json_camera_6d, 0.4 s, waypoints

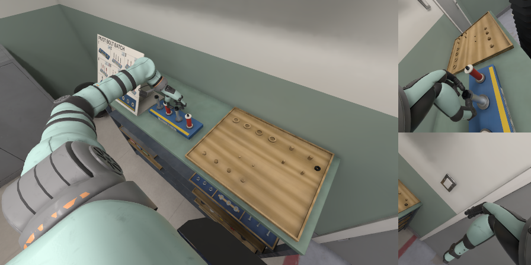R 509 47 18, 5 63 77, 64 -62 46, 81, tips 13 -10 103, 18 89 104, 3 90 105. L -100 -105 727, 4 63 78, -99 -10 13, 13, tips 14 -21 91, 14 -57 92, 6 -36 61. Base. Head 40 47. Camera 581, -6 -63 -78
{"right": {"position": [0.509, 0.047, 0.018], "rotation": [-0.764, -0.473, 0.439, 0.643, -0.615, 0.455], "gripper": 0.081, "thumb": [0.013, -0.010, 0.103], "index": [0.018, 0.089, 0.104], "middle": [0.003, 0.090, 0.105]}, "left": {"position": [-0.100, -0.105, 0.727], "rotation": [-0.154, 0.771, -0.617, -0.987, -0.096, 0.127], "gripper": 0.013, "thumb": [0.014, -0.021, 0.091], "index": [0.014, -0.057, 0.092], "middle": [0.006, -0.036, 0.061]}, "base": [0.000, 0.000, 0.000], "head": [0.701, 0.819]}

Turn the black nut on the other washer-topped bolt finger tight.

{"right": {"position": [0.509, 0.047, 0.018], "rotation": [-0.763, -0.474, 0.439, 0.643, -0.617, 0.454], "gripper": 0.081, "thumb": [0.013, -0.010, 0.103], "index": [0.018, 0.089, 0.104], "middle": [0.003, 0.090, 0.105]}, "left": {"position": [-0.101, -0.106, 0.727], "rotation": [0.640, 0.574, -0.510, -0.767, 0.518, -0.379], "gripper": 0.013, "thumb": [0.014, -0.022, 0.091], "index": [0.014, -0.057, 0.092], "middle": [0.006, -0.036, 0.061]}, "base": [0.000, -0.001, 0.000], "head": [0.701, 0.819]}
